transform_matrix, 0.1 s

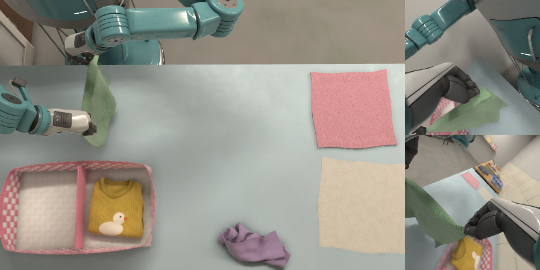R 561 124 1053, 0 0 -100, 0 100 0, 0, tips 16 38 125, 20 45 124, 6 49 126. L 362 122 1038, 0 0 -100, 0 100 0, 0, tips 13 -49 120, 21 -46 123, 4 -56 126. Base. Camera 818 418 2042, -23 0 -97, 1 100 0
right matrix: -1.000 0.001 0.003 0.561 0.001 1.000 0.000 0.124 -0.003 0.000 -1.000 1.053; gripper: 0.000; thumb: 0.016 0.038 0.125; index: 0.020 0.045 0.124; middle: 0.006 0.049 0.126
left matrix: -1.000 0.003 0.000 0.362 0.003 1.000 -0.003 0.122 0.000 -0.003 -1.000 1.038; gripper: 0.000; thumb: 0.013 -0.049 0.120; index: 0.021 -0.046 0.123; middle: 0.004 -0.056 0.126
base: 0.000 0.000 0.000

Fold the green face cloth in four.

right matrix: -1.000 0.001 0.004 0.561 0.001 1.000 0.000 0.124 -0.004 0.000 -1.000 1.053; thumb: 0.019 0.071 0.109; index: 0.019 0.029 0.115; middle: 0.005 0.036 0.119
left matrix: -1.000 0.004 0.000 0.362 0.004 1.000 -0.003 0.122 0.000 -0.003 -1.000 1.038; gripper: 0.001; thumb: 0.019 -0.068 0.110; index: 0.020 -0.035 0.116; middle: 0.004 -0.044 0.120
